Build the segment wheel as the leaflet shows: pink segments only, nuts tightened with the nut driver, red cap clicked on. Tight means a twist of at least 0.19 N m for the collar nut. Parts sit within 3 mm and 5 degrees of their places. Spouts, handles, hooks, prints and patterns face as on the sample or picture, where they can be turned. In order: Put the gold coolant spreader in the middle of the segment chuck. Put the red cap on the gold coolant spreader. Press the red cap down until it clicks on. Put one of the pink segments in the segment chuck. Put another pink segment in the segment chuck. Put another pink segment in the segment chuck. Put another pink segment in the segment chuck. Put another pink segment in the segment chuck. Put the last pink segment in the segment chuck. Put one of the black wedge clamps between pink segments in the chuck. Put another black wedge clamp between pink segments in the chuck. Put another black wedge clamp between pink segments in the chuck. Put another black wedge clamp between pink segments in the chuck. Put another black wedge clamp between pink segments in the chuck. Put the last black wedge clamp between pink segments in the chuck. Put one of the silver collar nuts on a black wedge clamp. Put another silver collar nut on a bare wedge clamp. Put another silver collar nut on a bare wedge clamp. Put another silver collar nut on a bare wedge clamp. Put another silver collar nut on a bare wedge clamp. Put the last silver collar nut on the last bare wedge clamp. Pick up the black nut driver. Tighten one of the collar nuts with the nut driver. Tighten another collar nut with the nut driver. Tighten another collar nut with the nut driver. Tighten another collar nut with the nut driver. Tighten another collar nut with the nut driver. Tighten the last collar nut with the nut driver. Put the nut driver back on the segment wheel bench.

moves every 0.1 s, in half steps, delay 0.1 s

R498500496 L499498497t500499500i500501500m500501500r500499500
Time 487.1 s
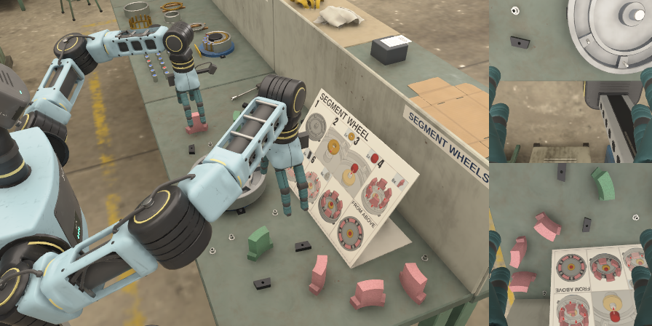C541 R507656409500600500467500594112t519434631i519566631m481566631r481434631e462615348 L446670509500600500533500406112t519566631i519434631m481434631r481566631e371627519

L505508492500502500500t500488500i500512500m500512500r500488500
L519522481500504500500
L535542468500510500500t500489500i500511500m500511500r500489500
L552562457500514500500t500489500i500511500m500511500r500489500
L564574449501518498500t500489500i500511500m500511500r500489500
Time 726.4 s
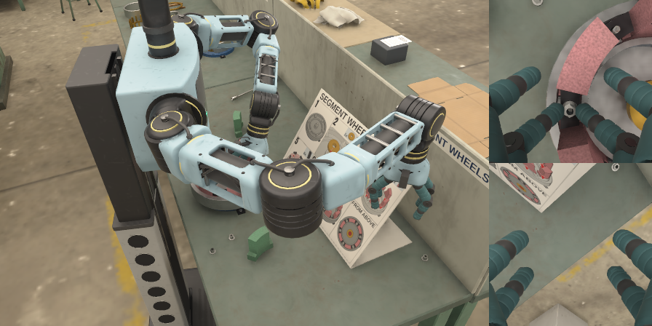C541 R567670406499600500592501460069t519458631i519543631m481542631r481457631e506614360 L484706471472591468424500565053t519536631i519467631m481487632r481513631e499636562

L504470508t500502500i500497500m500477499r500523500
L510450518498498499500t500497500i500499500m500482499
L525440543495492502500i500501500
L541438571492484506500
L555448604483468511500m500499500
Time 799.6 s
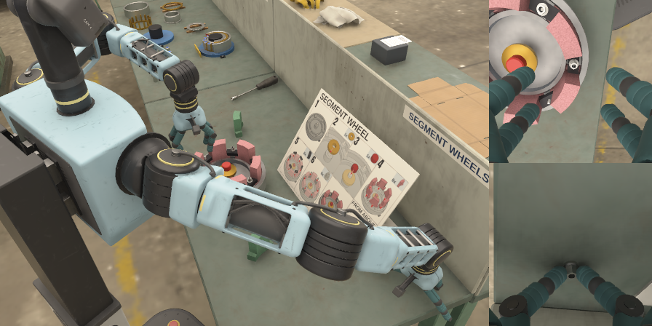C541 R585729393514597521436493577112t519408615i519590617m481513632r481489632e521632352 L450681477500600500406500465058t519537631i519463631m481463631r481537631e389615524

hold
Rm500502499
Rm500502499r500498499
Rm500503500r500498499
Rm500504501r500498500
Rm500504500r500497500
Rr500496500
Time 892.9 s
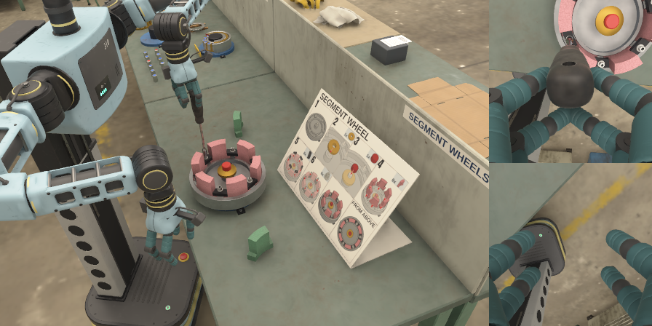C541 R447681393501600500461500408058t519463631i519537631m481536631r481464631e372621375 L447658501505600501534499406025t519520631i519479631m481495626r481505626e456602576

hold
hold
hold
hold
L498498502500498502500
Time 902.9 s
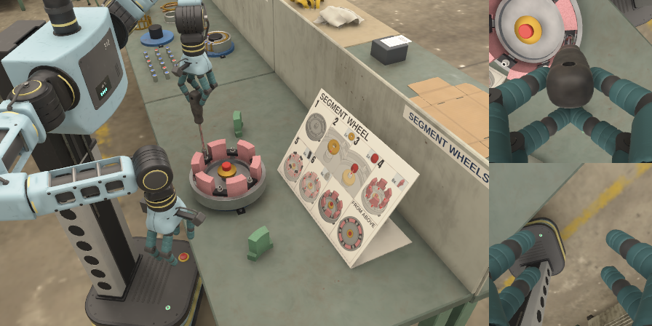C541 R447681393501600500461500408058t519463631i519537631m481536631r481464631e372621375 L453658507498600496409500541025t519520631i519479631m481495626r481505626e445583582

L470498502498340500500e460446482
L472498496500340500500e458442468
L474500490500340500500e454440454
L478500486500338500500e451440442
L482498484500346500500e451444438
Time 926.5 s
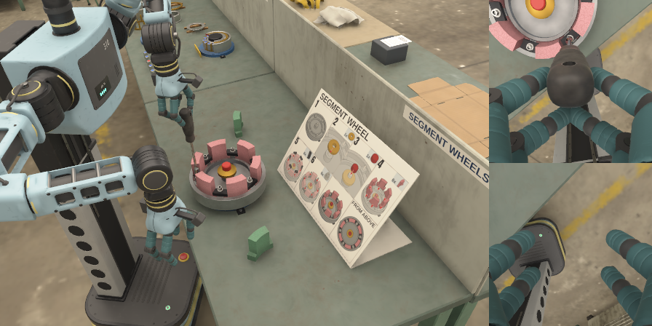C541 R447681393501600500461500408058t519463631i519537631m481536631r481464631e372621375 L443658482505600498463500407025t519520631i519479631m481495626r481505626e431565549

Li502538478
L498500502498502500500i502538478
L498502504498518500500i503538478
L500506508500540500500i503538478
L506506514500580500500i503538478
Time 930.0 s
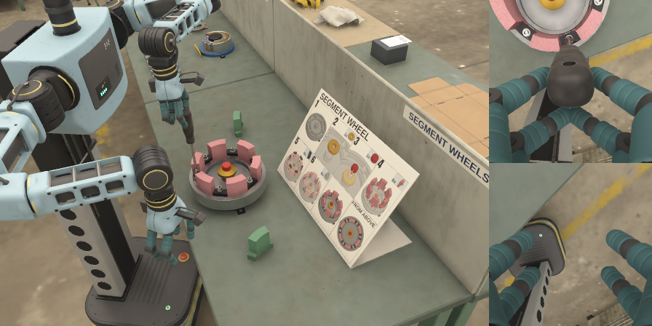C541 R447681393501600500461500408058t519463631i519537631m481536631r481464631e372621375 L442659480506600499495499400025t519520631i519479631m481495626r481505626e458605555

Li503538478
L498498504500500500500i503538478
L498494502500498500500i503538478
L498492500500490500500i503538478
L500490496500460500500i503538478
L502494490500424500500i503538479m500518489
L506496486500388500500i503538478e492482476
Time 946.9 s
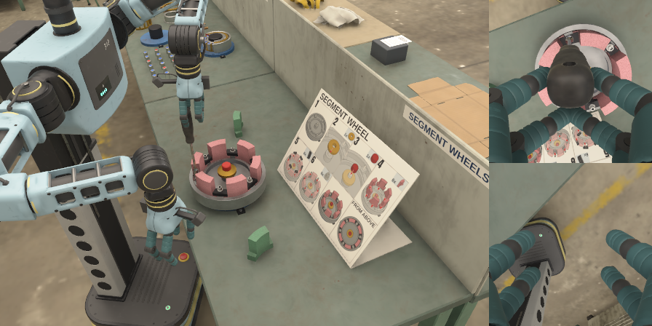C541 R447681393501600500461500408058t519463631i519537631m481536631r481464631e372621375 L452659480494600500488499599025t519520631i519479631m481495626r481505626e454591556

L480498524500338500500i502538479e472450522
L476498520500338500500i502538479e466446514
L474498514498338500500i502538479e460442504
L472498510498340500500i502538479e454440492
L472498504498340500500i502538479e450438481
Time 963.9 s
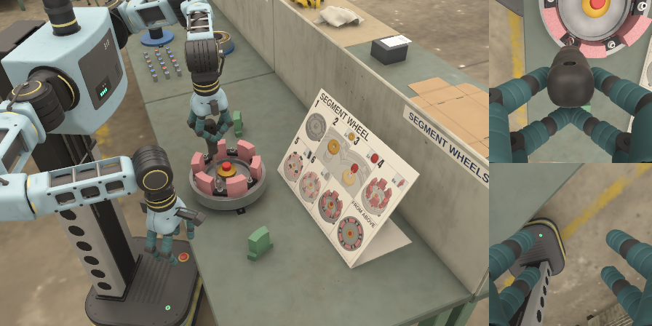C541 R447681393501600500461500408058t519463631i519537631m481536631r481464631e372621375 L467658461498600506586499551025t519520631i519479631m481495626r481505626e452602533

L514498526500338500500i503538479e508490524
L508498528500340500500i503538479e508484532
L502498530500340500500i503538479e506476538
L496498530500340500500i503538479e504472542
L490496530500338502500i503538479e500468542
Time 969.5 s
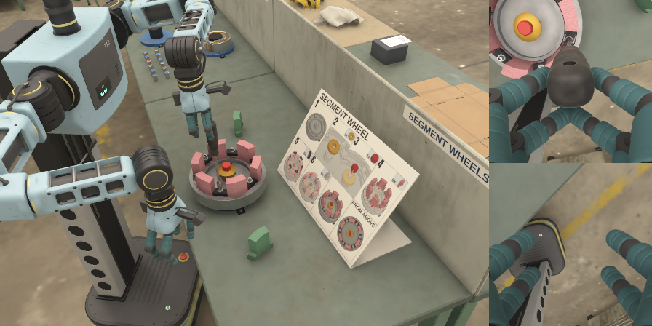C541 R447681393501600500461500408058t519463631i519537631m481536631r481464631e372621375 L460659465507600499508499400025t519520631i519479631m481495626r481505626e456605542

Li502537479
Li502538479
Li502538479
L498496502500498500500i502538479
L498492502500496500500i502538479
L498490498500472498500i502538479
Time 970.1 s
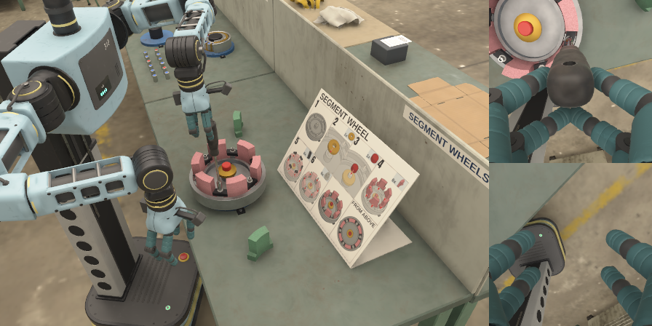C541 R447681393501600500461500408058t519463631i519537631m481536631r481464631e372621375 L460659465506600499508499400025t519520631i519479631m481495626r481505626e456605542

L498492492500438498500i502538479
L502496486500402498500i502538479e488492466
L508498482500372498500i502537479e484490460
L514498482500354500500i502537479e482490458
L518498484500344500500i502538479e482492460
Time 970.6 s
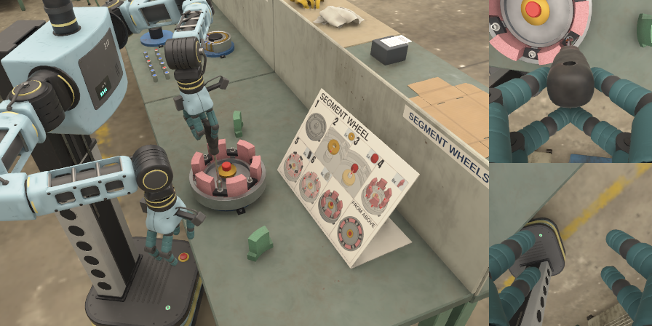C541 R447681393501600500461500408058t519463631i519537631m481536631r481464631e372621375 L461658462506600503557499418025t519520631i519479631m481495626r481505626e455604538

L522498490500340500500i502538479e484494466
L524496494500340498500i502538479e488500472
L524496500500340498500i502538479e490496480
L524498506500340498500i502538479e496500490
L522498512500340498500i502538479e498494500
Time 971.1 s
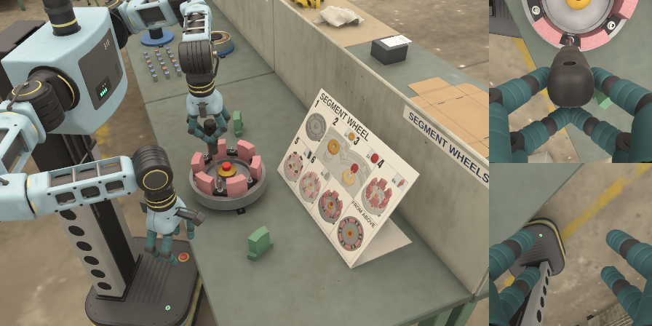C541 R447681393501600500461500408058t519463631i519537631m481536631r481464631e372621375 L465658460500600507599499510025t519520631i519479631m481495626r481505626e452603532

L522498518500340500500i502537479e502492510
L518498522500338500500i502537479
L514498526500338500500i502538479
L508498530500338500500i502538479e510486538
L502498530500340500500i502538479e508478542
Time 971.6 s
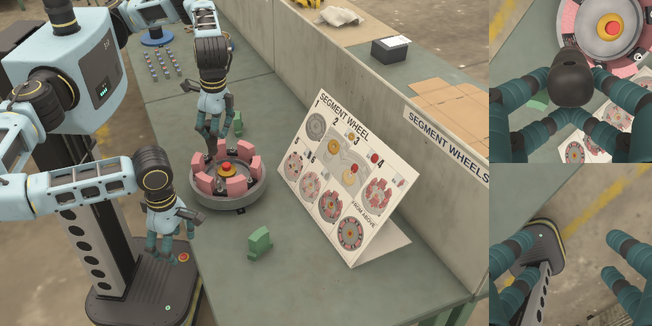C541 R447681393501600500461500408058t519463631i519537631m481536631r481464631e372621375 L469658463494600504537499593025t519520631i519479631m481495626r481505626e453601535

L496498532500340500500i502538479e504470544
L490498530500340500500i502538479e502470544
L484498528500338500500i502537479e496464542
L480498524498338500500i502537479e492458536
L474498520498338500500i502537479e486454528
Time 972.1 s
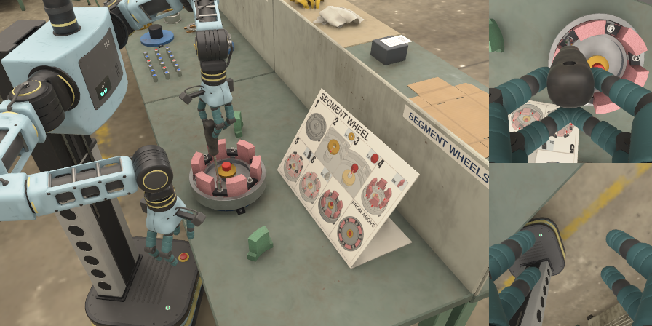C541 R447681393501600500461500408058t519463631i519537631m481536631r481464631e372621375 L468658468495600497436499577025t519520631i519479631m481495626r481505626e454596544

L472498514498338500500i502538479e480450516
L470498508498338502500i502538479e474450504
L470498502498338502500i502538479e468448490
L472498496498338502500i502538479e462450478
L474496492500338500500i502537479e458452466
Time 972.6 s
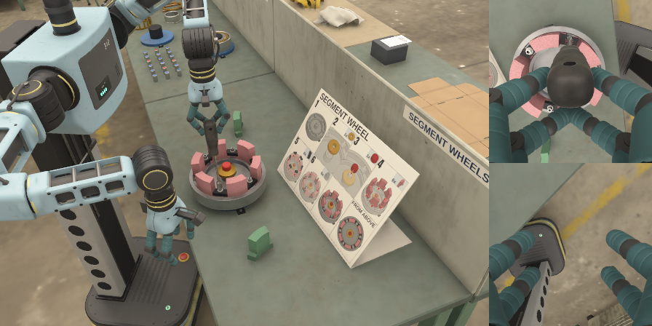C541 R447681393501600500461500408058t519463631i519537631m481536631r481464631e372621375 L463658470501600493402499479025t519520631i519479631m481495626r481505626e450586547

L476496486500338500500i502537479e454456456
L480498482500340500500i502537479e449462447
L486498484500370500500i502538479
L492498490498416498500i502538479
Li502538479
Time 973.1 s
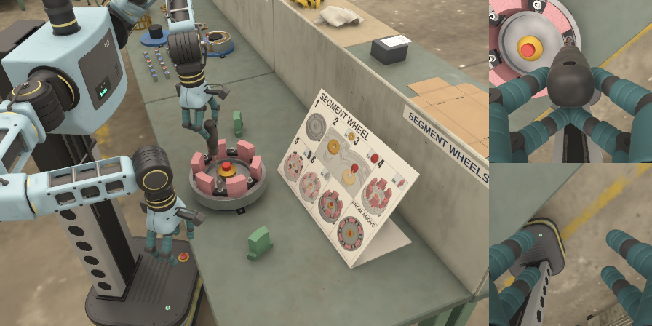C541 R447681393501600500461500408058t519463631i519537631m481536631r481464631e372621375 L460658466506600497466499406025t519520631i519479631m481495626r481505626e441577539

Li502538479
Li502537479
L498498504500498500500i502537479
Li502537479
Li502538479
L496500504500510500500i502538479
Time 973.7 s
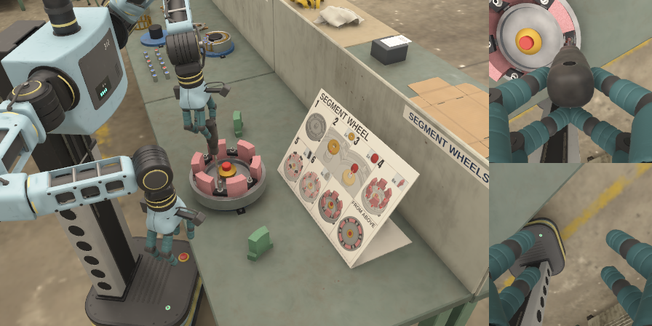C541 R447681393501600500461500408058t519463631i519537631m481536631r481464631e372621375 L460658466507600498477499403025t519520631i519479631m481495626r481505626e439576538

L496506508500528500500i502538479
L500506514500564500500i502538479
L506506520500604500500i502537479e536526536
L512502522500636500500i502537479e544536544
L518502522500656500500i502538479e548546542
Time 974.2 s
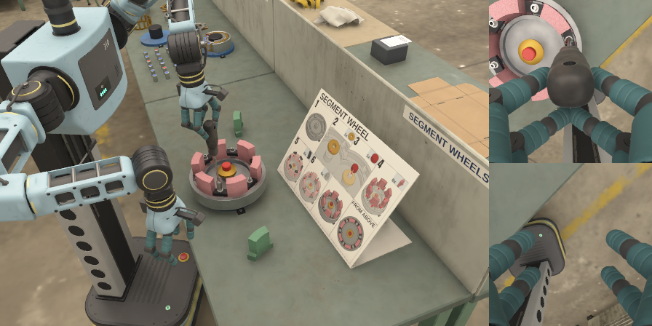C541 R447681393501600500461500408058t519463631i519537631m481536631r481464631e372621375 L460658468505600495444499417025t519520631i519479631m481495626r481505626e442578541

L524502518500664500500i502538479e548554536
L528502512500666500500i502538479e544558526
L528500506500666500500i502538479e538560512
L526500500500666500500i502537479e532560498
L524500494500666500500i502537479e524558484
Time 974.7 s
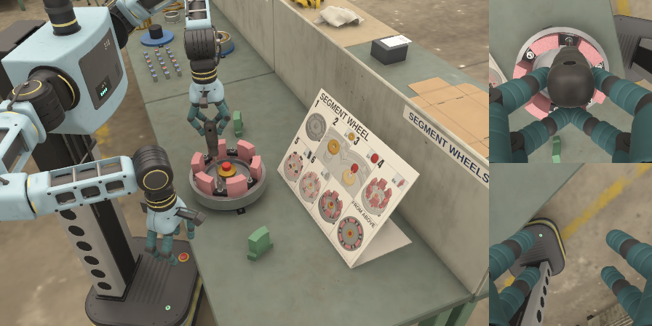C541 R447681393501600500461500408058t519463631i519537631m481536631r481464631e372621375 L465659470498600493401499511025t519520631i519479631m481495626r481505626e451587548

L522500488500666500500i502537479e518554472
L518500482500666500500i502537479e510548462
L514500478500668500500i502538479e504544454
L508500476500668500500i502538479e497538448
L500500474500668500500i502538479e493534446
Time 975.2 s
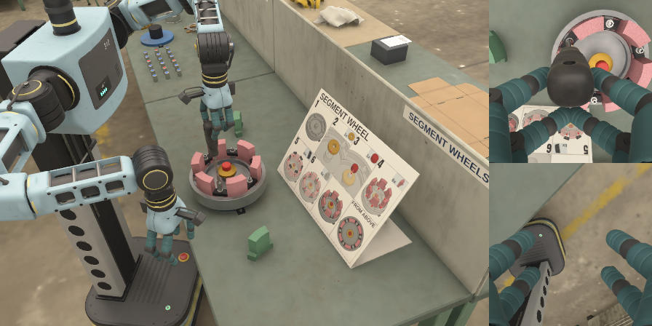C541 R447681393501600500461500408058t519463631i519537631m481536631r481464631e372621375 L469659467493600499467499594025t519520631i519479631m481495626r481505626e454597543

L494500474500666500500i502538479e489526450
L488500476500666500500i502538479e488520454
L482500478500666500500i502537479e488516462
L476500482500668500500i502538479e490512470
L472498488500668500500i502538479e494508482
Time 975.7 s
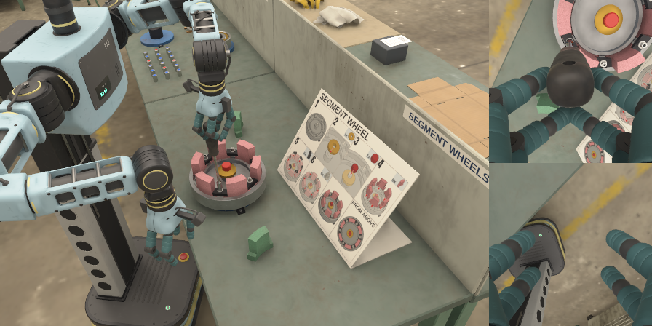C541 R447681393501600500461500408058t519463631i519537631m481536631r481464631e372621375 L468659462496600506570499571025t519520631i519479631m481495626r481505626e452602534

L470498494500668500500i502538479e500510492
L468498500500666500500i502538479e504506504
L468498506500666500500i502538479e508506512
L470498512500666500500i502538479e510502522
L474498518500666502500i502538479e514508530
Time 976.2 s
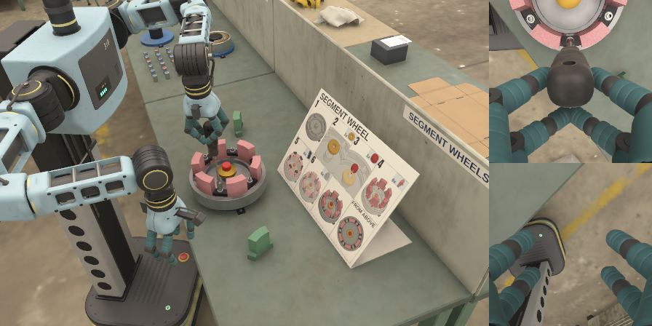C541 R447681393501600500461500408058t519463631i519537631m481536631r481464631e372621375 L463659460504600506595499468025t519520631i519479631m481495626r481505626e452604533

L478498524500666502500i502537479e516508536
L482500528500666502500i502537479e516508538
L488498524500636500500i502537479e514510536
L492498518500588500500i502538479e508506522
Li502538479
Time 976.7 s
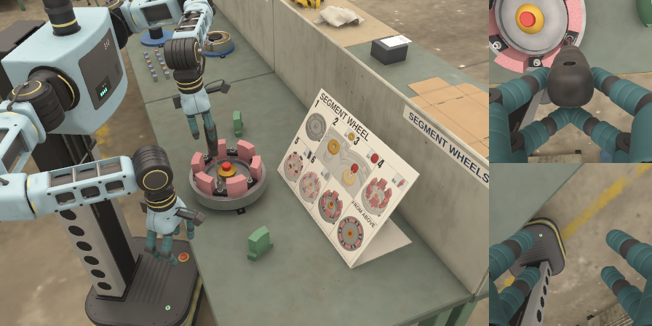C541 R447681393501600500461500408058t519463631i519537631m481536631r481464631e372621375 L459659464507600500519499402025t519520631i519479631m481495626r481505626e456605540

Li502538479
Li502538479
Li502537479
Li502537479
L498496502500498498500i502537479
L498492502500496498500i502538479
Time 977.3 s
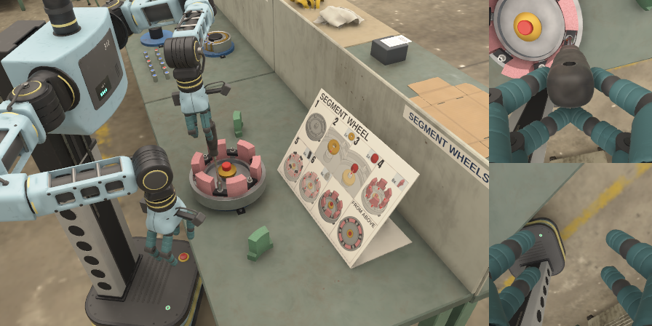C541 R447681393501600500461500408058t519463631i519537631m481536631r481464631e372621375 L459659465506600500507499400025t519520631i519479631m481495626r481505626e456605542

L498490498500472500500i502538479
L500492492500438500500i502538479
L504496486500400500500i502537479
L510498482500372500500i502537479e484490462
L514498482500354498500i502537479
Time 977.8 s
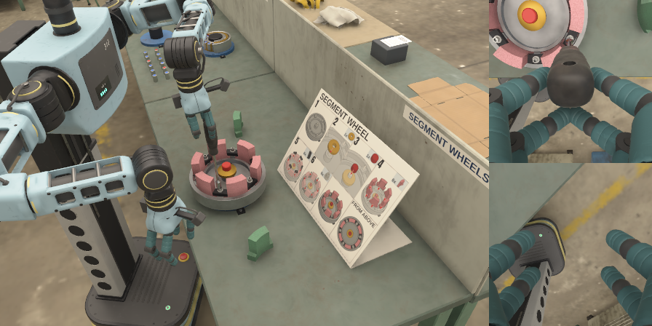C541 R447681393501600500461500408058t519463631i519537631m481536631r481464631e372621375 L460658463506600502541499409025t519520631i519479631m481495626r481505626e455605540

L518498484500346498500i502537479
L522498490500342498500i502538479e486496468
L524498496498340498500i502538479e490498474
L526498502500340498500i502538479e490494484
L526498506500338500500i502537479e494496492
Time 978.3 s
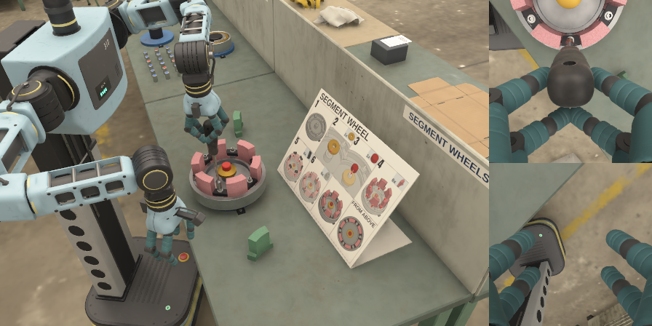C541 R447681393501600500461500408058t519463631i519537631m481536631r481464631e372621375 L464658460502600507599499489025t519520631i519479631m481495626r481505626e452603533

L524496512500338500500i502537479e498496500
L522498516500338500500i502537479e502494508
L518498522500340498500i502537479e506492520
L514498526500340500500i502538479e508488530
L506498530500340500500i502538479e510486538
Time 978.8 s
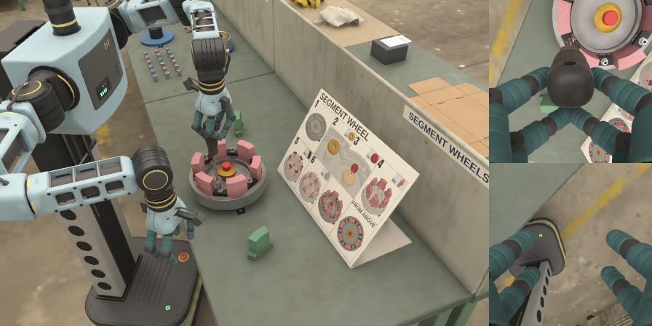C541 R447681393501600500461500408058t519463631i519537631m481536631r481464631e372621375 L469658462495600505557499582025t519520631i519479631m481495626r481505626e452602534

L502498532500338500500i502537479e508478542
L496498530500338500500i502537479e504472542
L490498530500338500500i502537479e502470542
L484498526500340500500i502537479e496464540
L478496524498340500500i502537479e492460536
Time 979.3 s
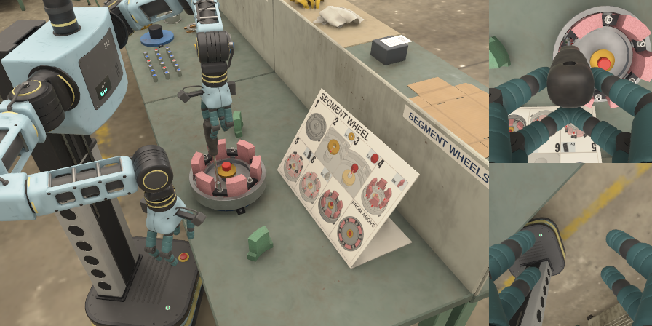C541 R447681393501600500461500408058t519463631i519537631m481536631r481464631e372621375 L469658467494600498454499589025t519520631i519479631m481495626r481505626e454597542

L476496520498338500500i502537479e486454526
L472498516498338502500i502537479e480450516
L470498510498338502500i502537479
L470498504500338502500i502537479
L470498496500338500500i502537479e464450478
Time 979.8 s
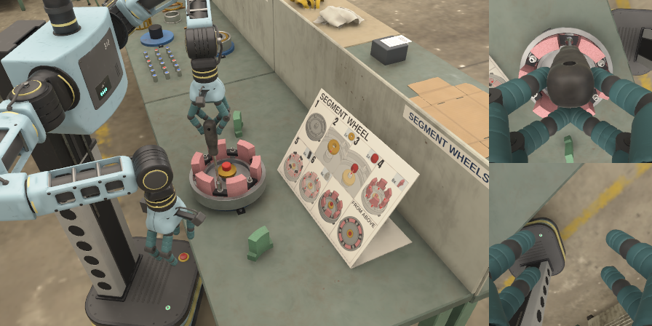C541 R447681393501600500461500408058t519463631i519537631m481536631r481464631e372621375 L464658470499600493400499501025t519520631i519479631m481495626r481505626e451588548

L474498490500338500500i502537479e458452464
L478498486500338500500i502537479e452454454
L480498482498340500500i502537479e449460449
L486498484498370500500i502537479
L492498490498416498500i502537479
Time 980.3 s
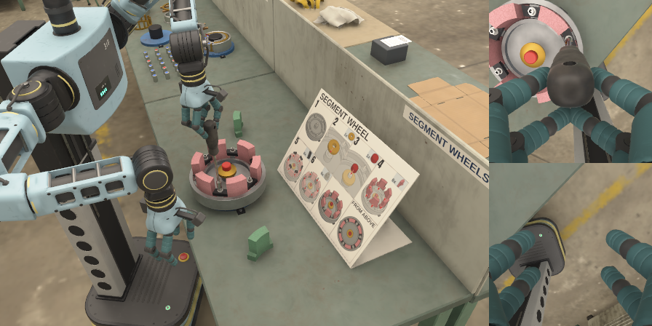C541 R447681393501600500461500408058t519463631i519537631m481536631r481464631e372621375 L460658467505600496452499412025t519520631i519479631m481495626r481505626e443579542

Li502537479
L498498502500484500500i502537479
Li502537479
L496498502500498500500i502537479
L496498502i502537479
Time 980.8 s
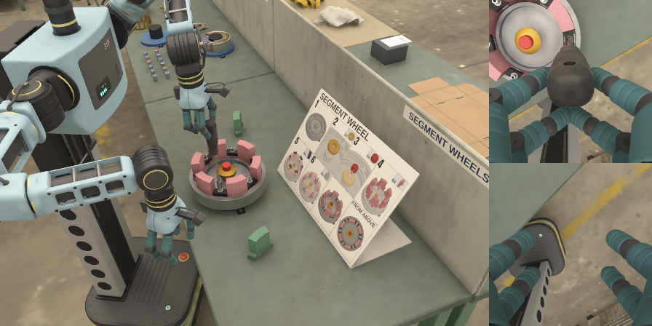C541 R447681393501600500461500408058t519463631i519537631m481536631r481464631e372621375 L460658466506600497477499403025t519520631i519479631m481495626r481505626e439577538

Li502537479
Li502537479
L500500506500510500500i502537479
L500506508500528500500i502537479
L504506512500564500500i502537479
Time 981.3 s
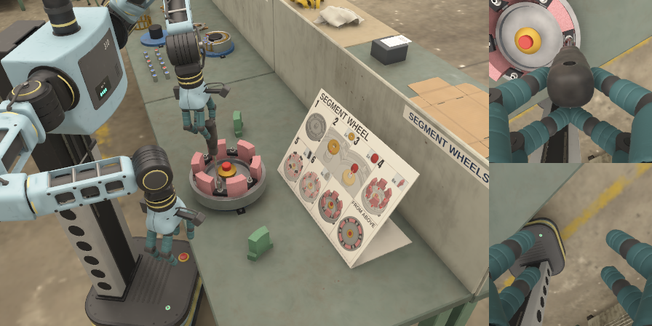C541 R447681393501600500461500408058t519463631i519537631m481536631r481464631e372621375 L459658466506600497475499403025t519520631i519479631m481495626r481505626e439577538

L508506518500604500500i502537479e534526532
L512502522500636500500i502537479e542536540
L518502522500656500500i502537479e546546542
L522502518500664500500i502538479e546554536
L526502512500666500500i502538479e542558524
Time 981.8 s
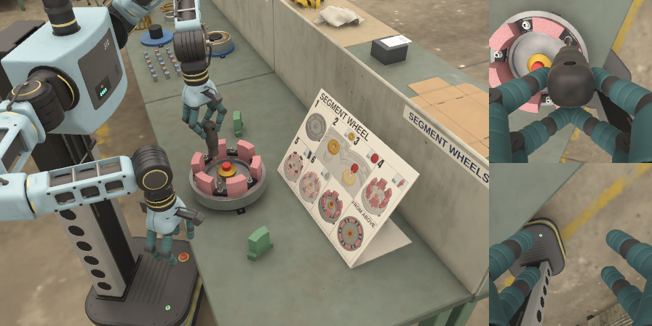C541 R447681393501600500461500408058t519463631i519537631m481536631r481464631e372621375 L462659469503600494415499447025t519520631i519479631m481495626r481505626e446581544

L526500506500666500500i502537479e536558512
L526500500500666500500i502537479e530558498
L524500494500666500500i502537479e524556486
L522500490500666500500i502537479e518552474
L518500484500668500500i502537479e510546464
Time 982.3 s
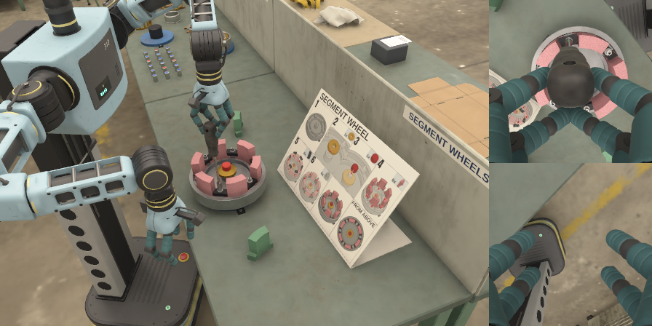C541 R447681393501600500461500408058t519463631i519537631m481536631r481464631e372621375 L467659469496600495415499553025t519520631i519479631m481495626r481505626e453592547

L514500480500668500500i502537479e504542456
L506500476500668500500i502537479e497536450
L500500474500666500500i502537479e493534450
L494500476500666500500i502537479e492528452
L490500476500666500500i502538479e490524456
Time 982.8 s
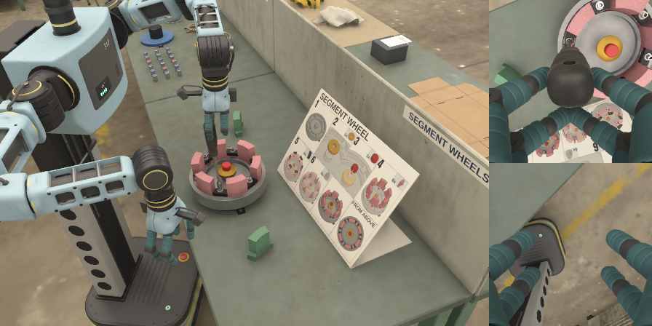C541 R447681393501600500461500408058t519463631i519537631m481536631r481464631e372621375 L469659465494600502511499599025t519520631i519479631m481495626r481505626e454600539

L484498480500668500500i502538479e490516464
L478498482500668500500i502538479e490510470
L474498488500668500500i502537479e496512482
L470500492500666500500i502537479e498508490
L470500500500666500500i502537479e502504502
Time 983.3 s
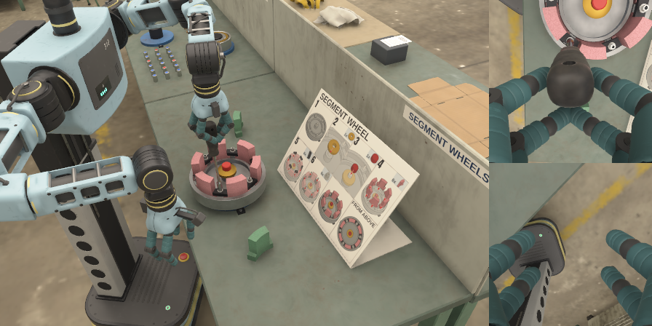C541 R447681393501600500461500408058t519463631i519537631m481536631r481464631e372621375 L466659461499600507594499533025t519520631i519479631m481495626r481505626e452603533

L470498506500666500500i502537479e506504512
L472498512500666500500i502537479e510504520
L474498518500666500500i502538479e514508528
L478498522500666500500i502538479e516508534
L482498526500666500500i502537479e516508536
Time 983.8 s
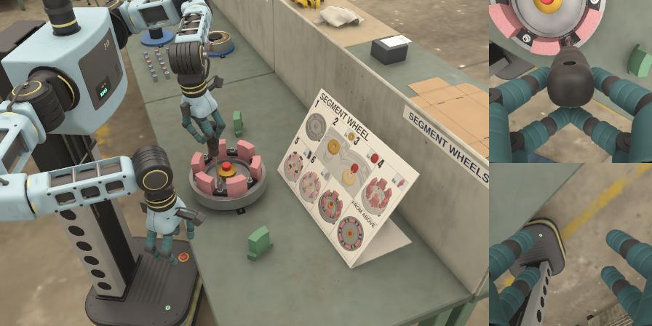C541 R447681393501600500461500408058t519463631i519537631m481536631r481464631e372621375 L461659462506600504571499430025t519520631i519479631m481495626r481505626e454604536

L488498524500636500500i502537479
L492498516500588500500i502537479
L494498510i502537479
Li502537479
Li502537479
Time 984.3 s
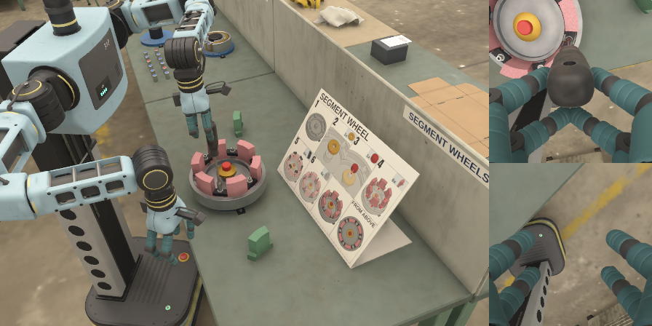C541 R447681393501600500461500408058t519463631i519537631m481536631r481464631e372621375 L460659465507600499508499400025t519520631i519479631m481495626r481505626e456605542

Li502537479
Li502537479
L498496502500498500500i502537479
L498492502500496500500i502537479
L498490498500472500500i502537479
L500492492500438498500i502537479
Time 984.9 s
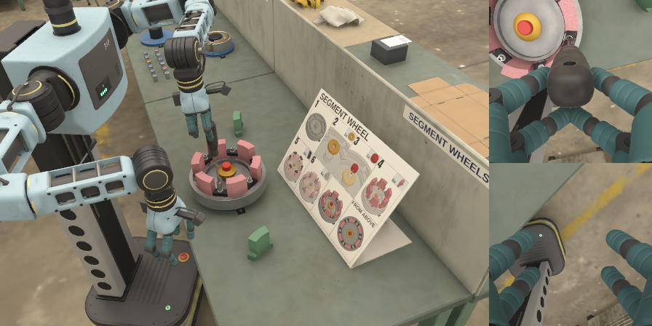C541 R447681393501600500461500408058t519463631i519537631m481536631r481464631e372621375 L459659465506600500509499400025t519520631i519479631m481495626r481505626e456605542

L504496486500402498500i502537479
L508498482500372498500i502537479e484490462
L514498482500354500500i502537479e482490460
L518498486500344498500i502537479e482490462
L522498490500342498500i502537479e484494468
